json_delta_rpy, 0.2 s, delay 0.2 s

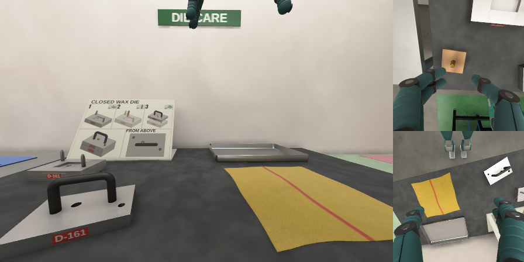R 440 -12 356, 0 0 -100, 0 100 0, 126, tips 0 -75 146, 12 74 147, -12 74 147. L 347 536 112, 0 -2 -100, 17 -98 1, 48, tips 0 33 145, 12 -31 146, -12 -31 146. Base. Camera 195 15 176, 98 16 -10, 16 -99 0

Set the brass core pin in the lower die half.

{"left": {"position": {"x": -0.3, "y": 0.9, "z": -0.8}, "grip": 0.45}}
